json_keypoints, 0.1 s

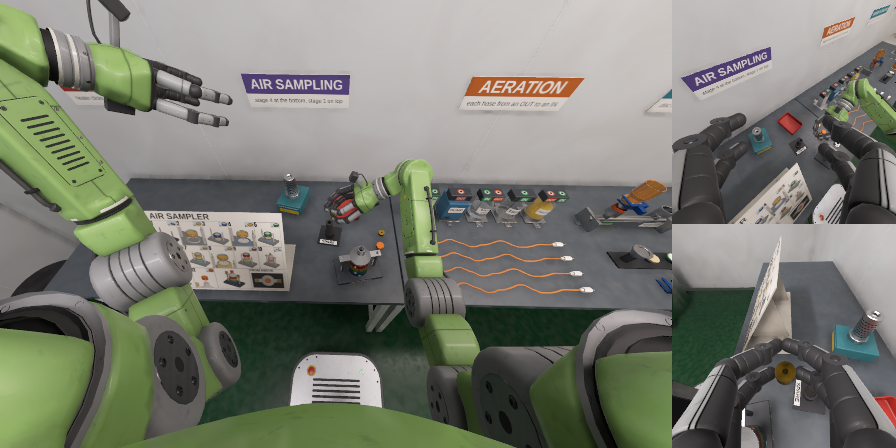R 533 29 263, -3 83 -55, 100 4 0, 0, tips 18 -8 146, 18 5 146, -18 19 146, -18 -17 146. L 517 252 595, 62 -54 -57, -66 -75 0, 85, tips 18 50 147, 18 -50 147, -18 -50 147, -18 50 147. Base. Camera 104 4 800, 57 1 -82, 3 -100 0
{"right": {"points": [536.9, -71.2, 329.3, 523.1, 28.2, 262.7, 543.1, 28.9, 262.7], "thumb": [18.4, -7.9, 146.3], "index": [18.4, 5.0, 146.2], "middle": [-18.4, 19.5, 146.1], "ring": [-18.4, -17.2, 146.3]}, "left": {"points": [442.7, 316.7, 663.1, 482.4, 212.4, 594.6, 551.2, 291.1, 594.5], "thumb": [18.4, 50.2, 146.7], "index": [18.4, -50.4, 146.7], "middle": [-18.4, -50.5, 146.8], "ring": [-18.4, 50.3, 146.9]}, "base": [0.0, 0.0, 0.000]}

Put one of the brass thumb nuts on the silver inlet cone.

{"right": {"points": [540.3, -68.1, 327.9, 526.1, 31.1, 261.1, 546.2, 31.8, 261.0], "thumb": [18.4, -5.9, 145.3], "index": [18.4, 1.0, 144.4], "middle": [-18.4, 14.3, 144.6], "ring": [-18.4, -12.1, 144.8]}, "left": {"points": [447.1, 320.7, 660.8, 486.3, 216.1, 592.6, 555.5, 294.9, 591.9], "thumb": [18.4, 50.3, 146.7], "index": [18.4, -50.6, 146.3], "middle": [-18.4, -50.7, 146.8], "ring": [-18.4, 51.1, 146.8]}, "base": [-12.1, -27.3, 0.001]}
